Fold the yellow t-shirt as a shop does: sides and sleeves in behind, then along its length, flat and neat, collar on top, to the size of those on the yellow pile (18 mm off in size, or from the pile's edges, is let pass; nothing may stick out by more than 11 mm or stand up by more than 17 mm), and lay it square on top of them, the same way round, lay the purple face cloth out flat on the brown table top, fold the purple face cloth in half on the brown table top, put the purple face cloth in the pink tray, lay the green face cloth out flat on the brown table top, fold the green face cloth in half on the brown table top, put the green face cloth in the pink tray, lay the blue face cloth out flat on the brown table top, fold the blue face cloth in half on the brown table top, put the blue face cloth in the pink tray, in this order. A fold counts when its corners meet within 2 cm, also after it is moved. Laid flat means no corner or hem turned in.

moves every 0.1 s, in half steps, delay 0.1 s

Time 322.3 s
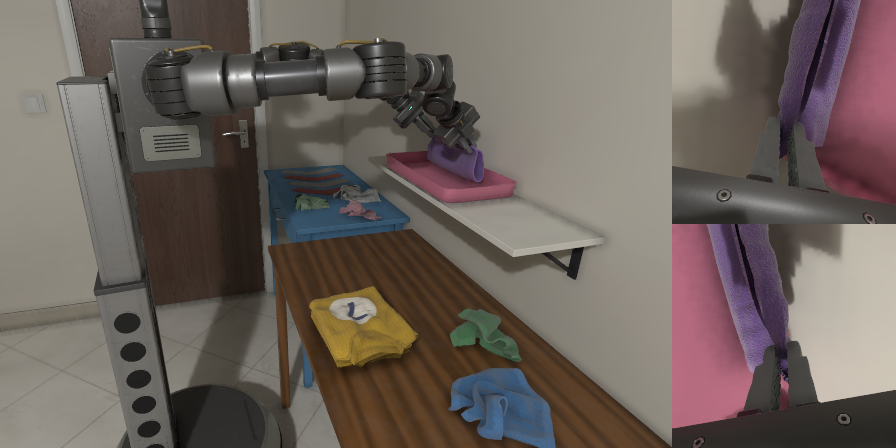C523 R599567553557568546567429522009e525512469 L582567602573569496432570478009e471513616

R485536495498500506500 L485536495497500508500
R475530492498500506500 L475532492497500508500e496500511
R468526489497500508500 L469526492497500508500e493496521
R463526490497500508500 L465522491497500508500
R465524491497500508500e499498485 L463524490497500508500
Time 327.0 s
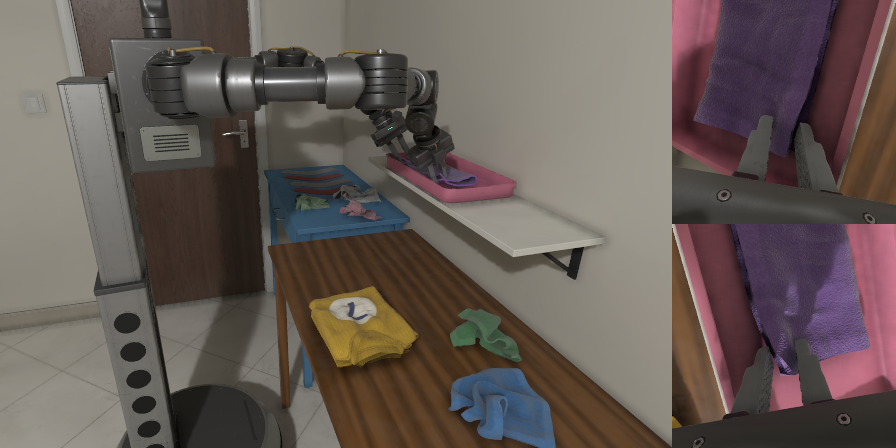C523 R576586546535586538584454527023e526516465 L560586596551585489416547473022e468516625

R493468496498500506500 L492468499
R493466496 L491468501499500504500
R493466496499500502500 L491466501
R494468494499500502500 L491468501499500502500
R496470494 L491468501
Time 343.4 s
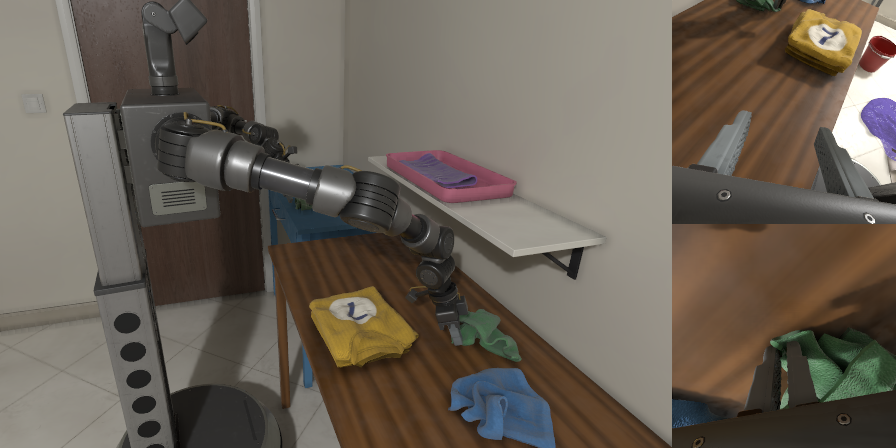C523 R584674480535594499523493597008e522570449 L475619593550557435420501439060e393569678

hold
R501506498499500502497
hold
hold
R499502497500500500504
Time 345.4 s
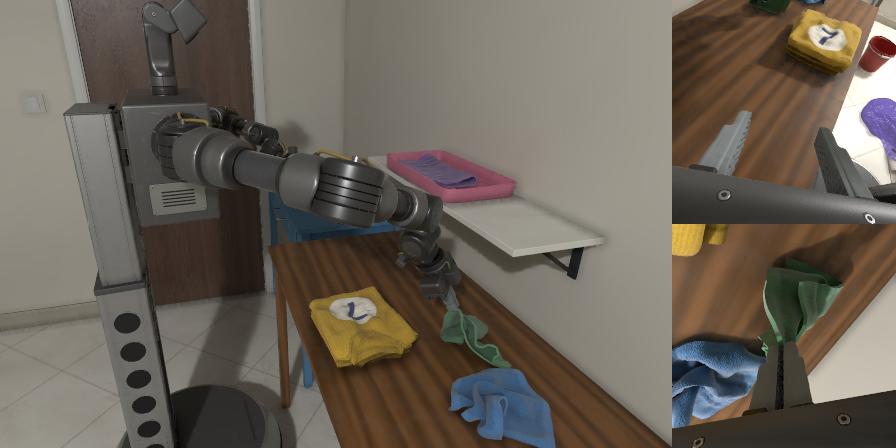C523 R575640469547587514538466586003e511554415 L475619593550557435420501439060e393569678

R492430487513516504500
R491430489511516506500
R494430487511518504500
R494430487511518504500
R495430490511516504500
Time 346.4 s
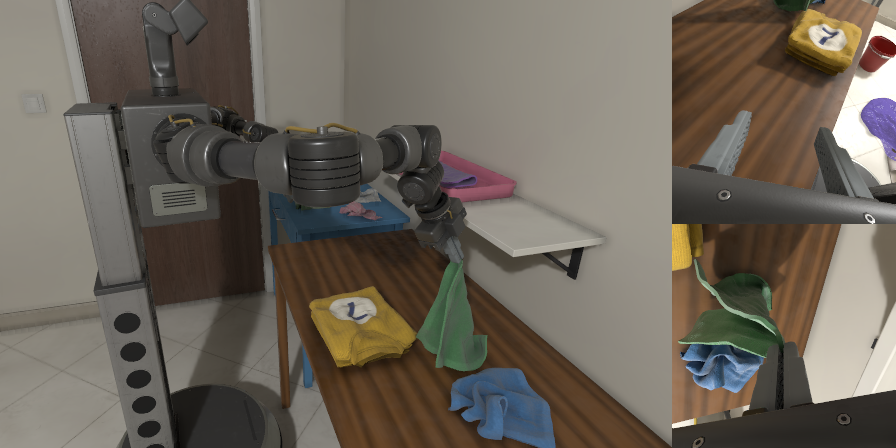C523 R572606464547586519562453563003e502541404 L475619593550557435420500439060e393569678

R499452497507512504500
R500464500506508502500
R501474498504506501500
R501486498
hold
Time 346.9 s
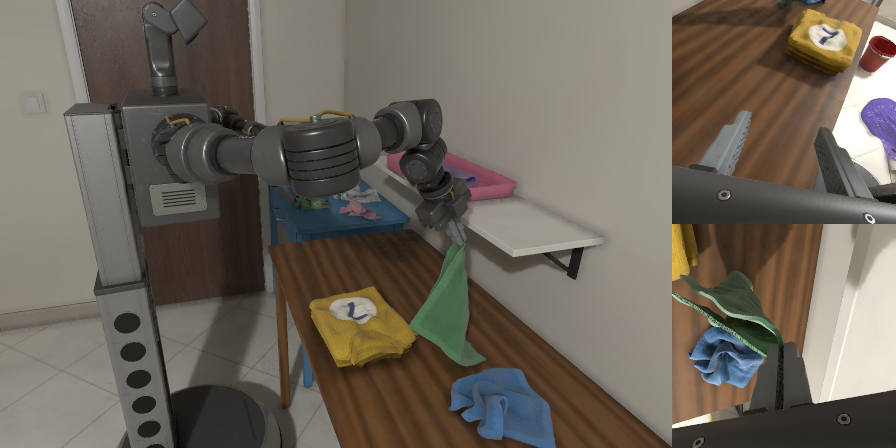C523 R572596463546587519567451556003e501537403 L475619593550557435420500439060e393569678

hold
hold
L500498500
R500490500e500490500 L500490500e500490500
R500478500e500476500 L500478500e500478500
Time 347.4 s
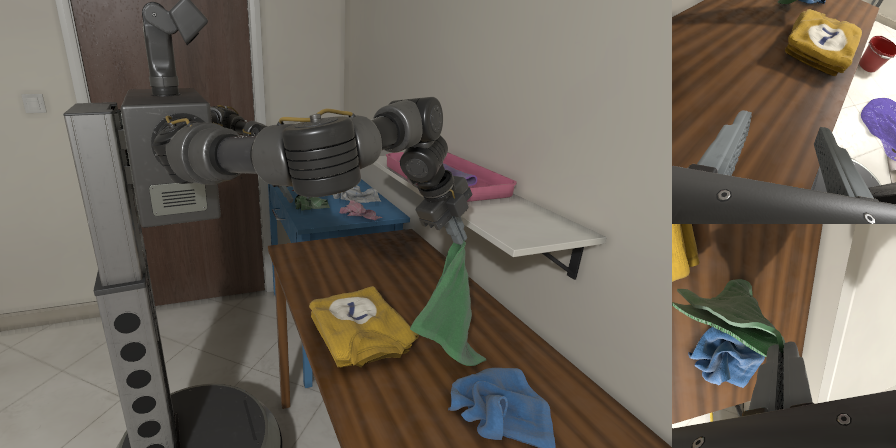C523 R572596463546587519568452556003e501537403 L475618593550557435420500439060e393569678

R500462500e500462500 L500464500e500464500
R498454499e500454500 L498454499e500454500
R497442501e500448500 L498442499e500446500
R498440499e500448500 L498440499e500446500
R500442500e500448500 L500444500e500448500
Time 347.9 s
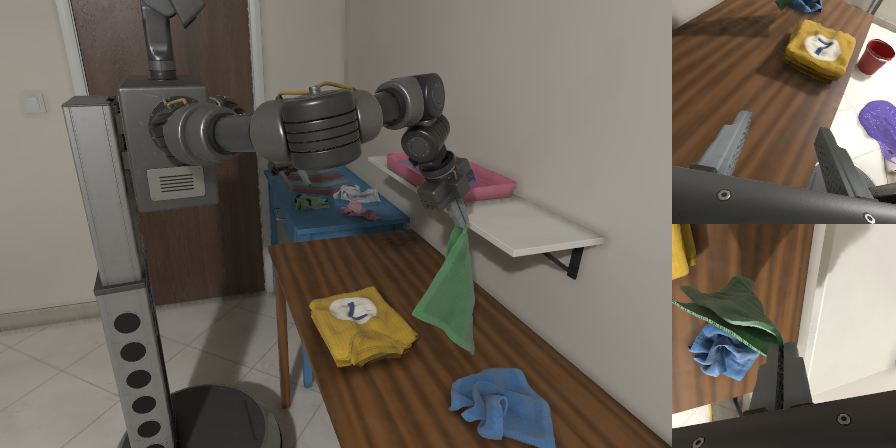C523 R572584463546587519568452556003e501527403 L475607593550557435420501439060e393560678

R500450500e500450500 L500450500e502450501
R500458500e500456500 L500456500e500456500
R500458500e500458500 L500456500e500458500
R500456500e500458500 L500456500e500458500
R500458500e500458500 L500458500e500458500
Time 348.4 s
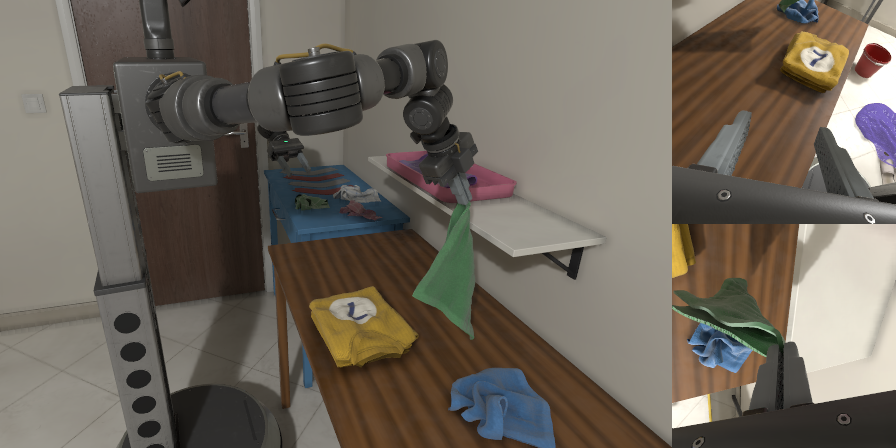C523 R572572463546587519568452556003e501515404 L475595593550558435420500439060e393548679

R500456500e500456500 L500458500e500456500
R500456500e500456500 L500458500e500456500
R500456500e500456500 L500456500e500456500
R500460500e500458500 L500458500e500458500
R500460500e500458500 L500460500e500458500
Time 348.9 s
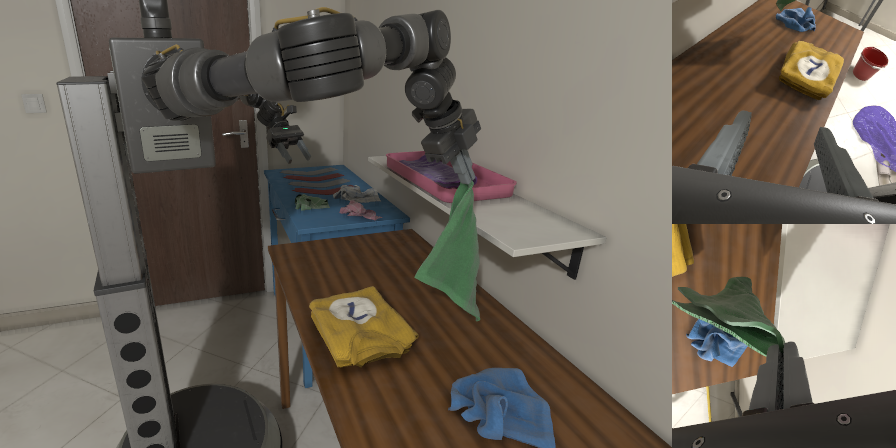C523 R572562463546587519568452556003e501504404 L475585593550557435420501439060e393537679

R500464500e501460498 L500466500e501460498
R498476499e499470497 L500478500e501472498
hold
hold
hold
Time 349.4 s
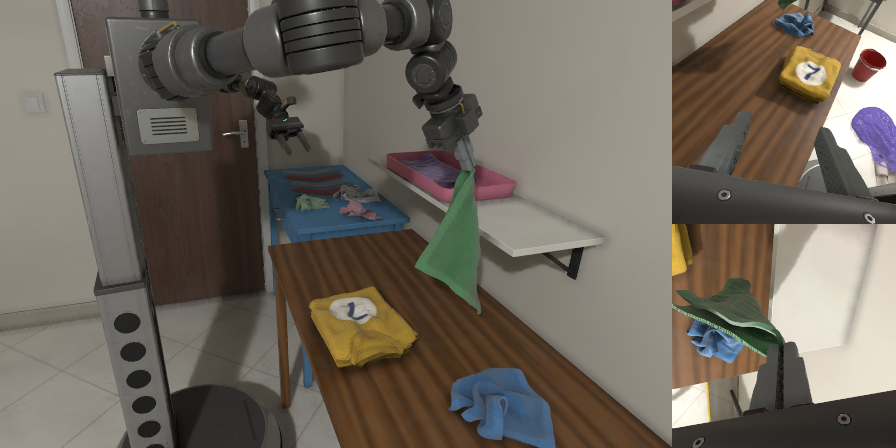C523 R572556463546587519568452556003e501496403 L475579593550558435420501439060e394529678

hold
hold
R499498502 L498498499
hold
hold
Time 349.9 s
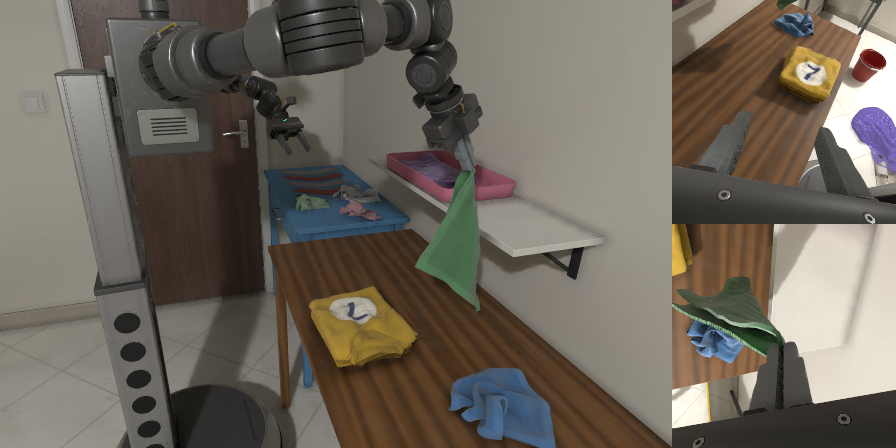C523 R572556463546587519568452556003e501496403 L475579593550557435420500439060e394529678

hold
hold
hold
hold
hold
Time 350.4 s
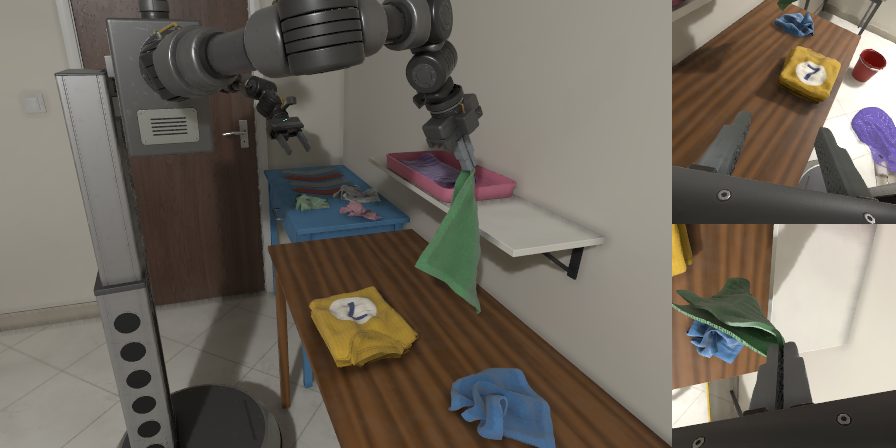C523 R572556463546587519568452556003e501496404 L475579593550557435420501439060e394529678

hold
hold
hold
hold
hold
hold
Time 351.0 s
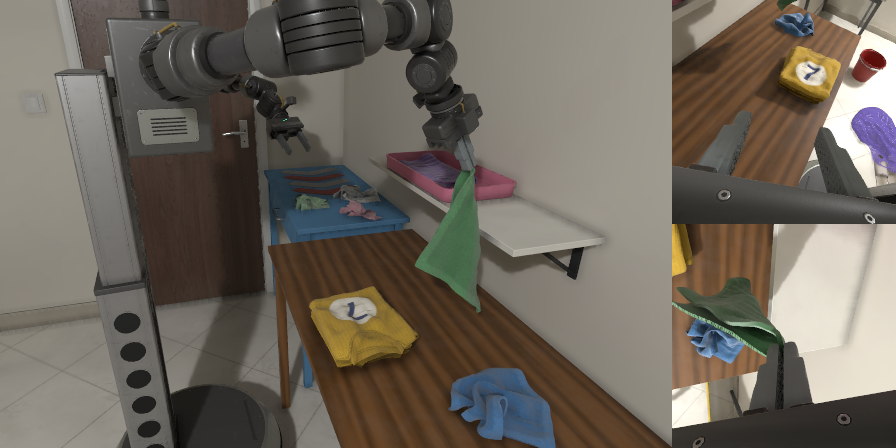C523 R572556463546587519568452556003e501496404 L475579593550557435420500439060e394529678

hold
hold
hold
R496498505502502501500 L499502502500500500510
R492498512501502503500 L497506501
R486496523503504505500 L497510501498498499500
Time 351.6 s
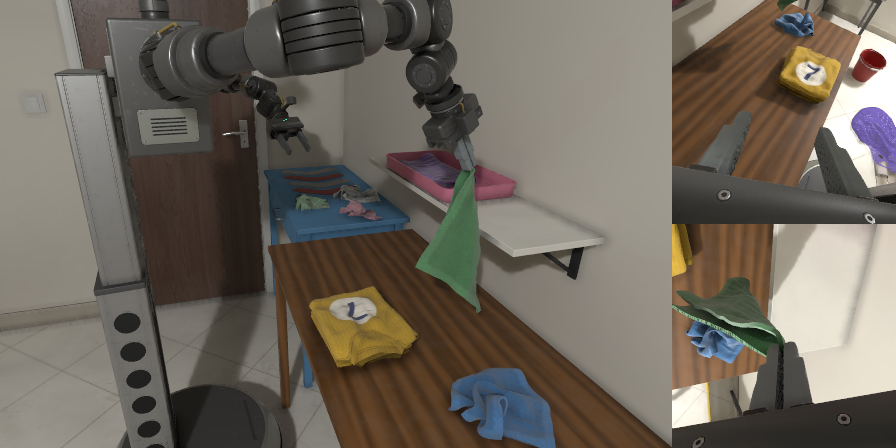C523 R572556463546587520568451555003e501496404 L475579593550557435420501439061e393529678

R481496532506504506500 L498514499498496499500
R475494542508506509500 L496518501498496499500
R470494547507506511500 L494522500500496500500
R468494553508506513500 L496524501498494499500
R464494558510508514500 L496524499498494499500
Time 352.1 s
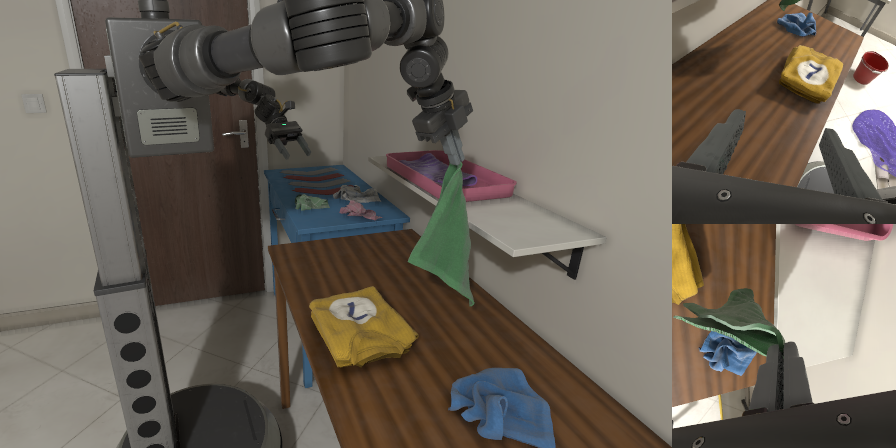C523 R567555471542588522573453550003e504495407 L474583593551557436422500438070e392532678

R463496559510508514500 L494526498498494499500
R462496563510508514500e518484529 L494526498499494497500
R463498561510508514500 L494526498499494497500
R462496563510508514500 L494524500498494499500
R463498561510510514500 L492524497498494499500
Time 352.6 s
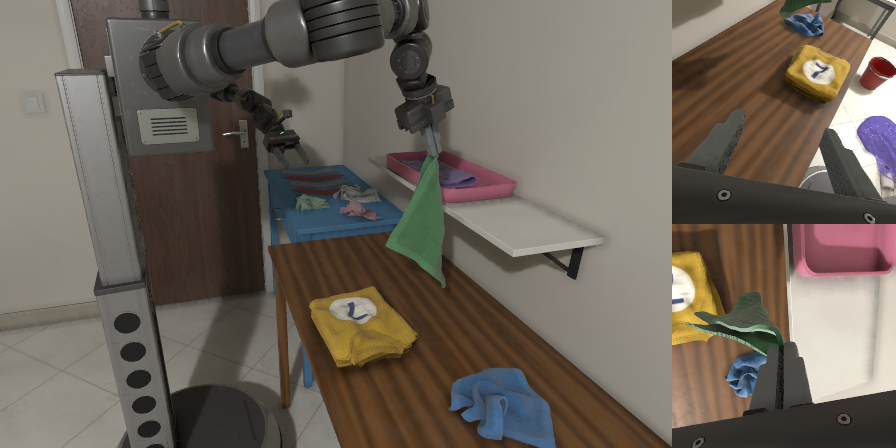C523 R558554486533591527581458541003e508492414 L473589593556555438425500433070e389536677

R463500561511510512500 L494522498
R463502561511510510500 L492524497498496499500
R463502561509510509500 L495522496498494499500
R463502561509510509500 L493522496498494499500
R463502561509510509500e516492539 L493520496501494498500
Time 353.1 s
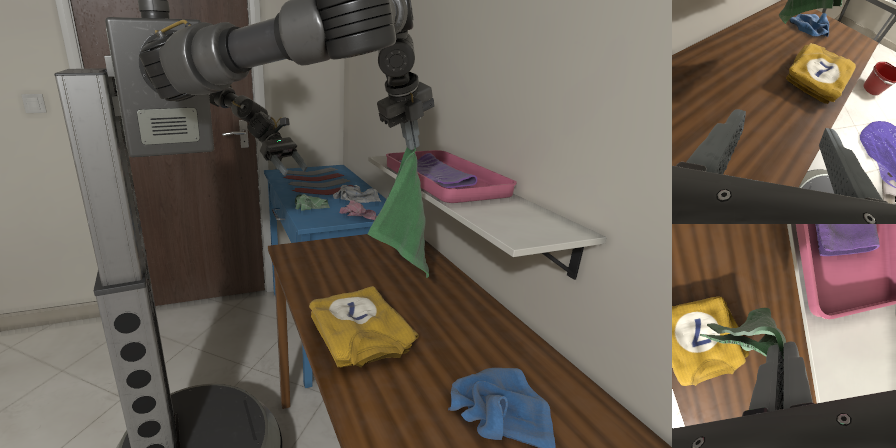C523 R548554502527591532588464531003e513491422 L472595592558554439428499430070e387540676

R463504561509510509500e515492537 L493520496501494498500
R463506561510510508500 L492522493499496497500
R463508561510508508500 L494520494498496499500
R463508559508510509500 L494520492498496499500
R465508560508510509500 L494518492498494499500
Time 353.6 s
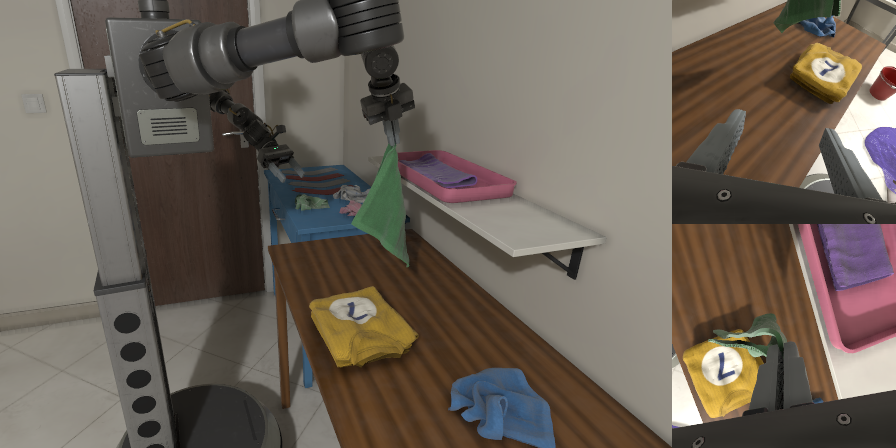C523 R539555517523590537592468520003e517491431 L470600591562553442431500427070e385545675

R465510562509510509500 L494520492499494497500
R463512561510510508500 L492518491499494497500
R463512561510510508500e513502549 L492518491
R463512559510510508500 L493516489500496500500
R467512556508510509500 L493516489500494500500
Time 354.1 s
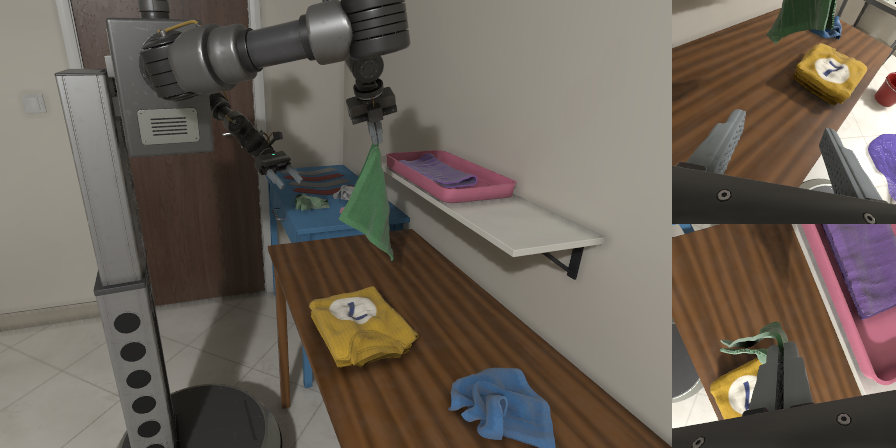C523 R530558533520589542596473510003e521492443 L469605589565551444435500424070e384549673

R468514553508508509500 L493516489498494499500
R471512549508508507500 L494512492499496497500
R475512544507506504500 L494510492
R480508535505506504500 L496508492500498500500
R485506525505504504500 L497506495
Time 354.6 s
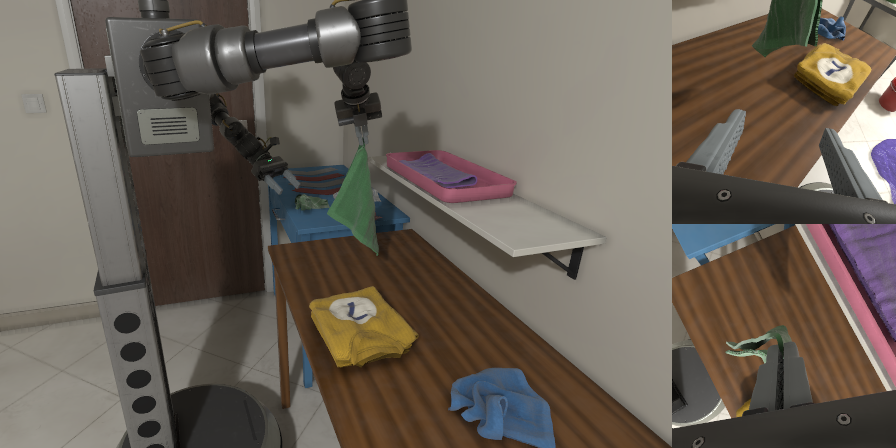C523 R523561546518587546598479502003e524494455 L467609586567550446437500422070e382553671

R490506518503504503500 L499504496500498500500
R495504509 L499502497
hold
hold
hold
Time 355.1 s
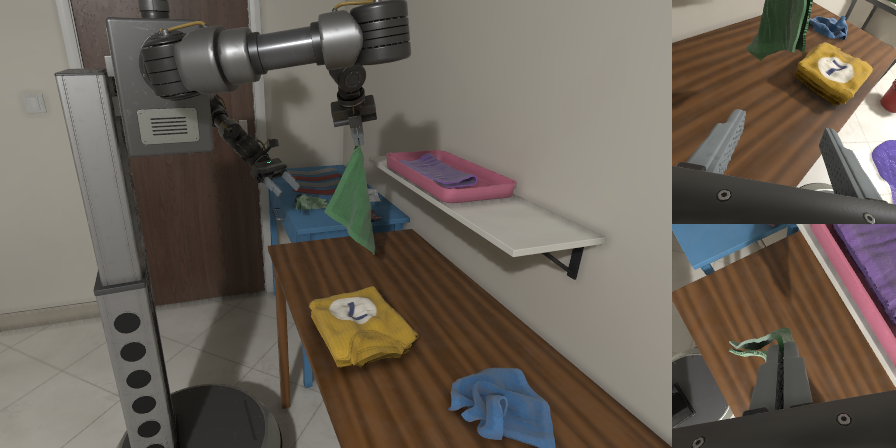C523 R520562550517586547598481499003e524495459 L467610586568551447438500421070e382554670

hold
hold
hold
hold
hold
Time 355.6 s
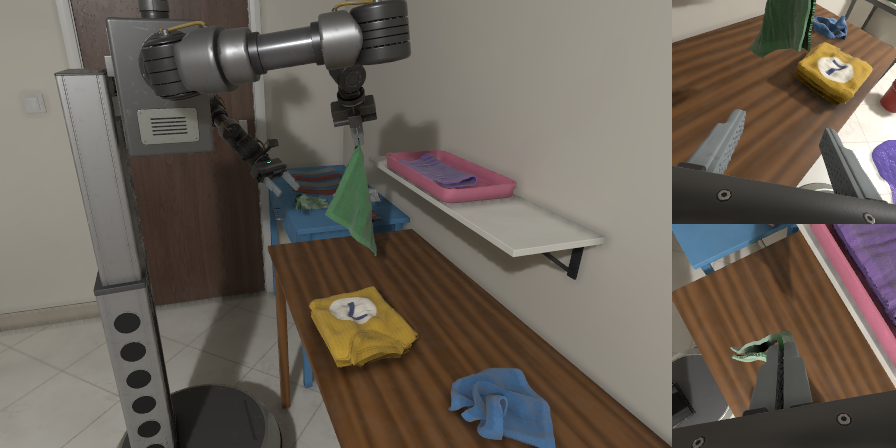C523 R520562550517586547598481499003e524495459 L467610585568551447438500421070e382554670

hold
hold
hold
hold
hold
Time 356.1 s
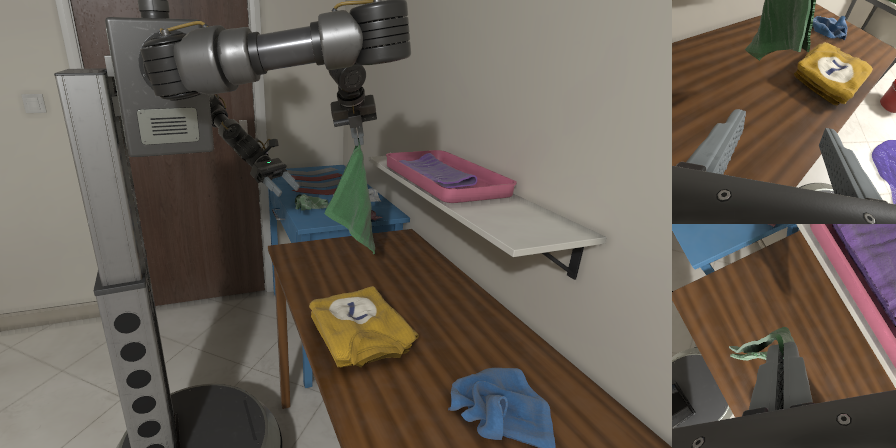C523 R520562550517586547598481499003e524495459 L467610586568551447438500421070e382554670

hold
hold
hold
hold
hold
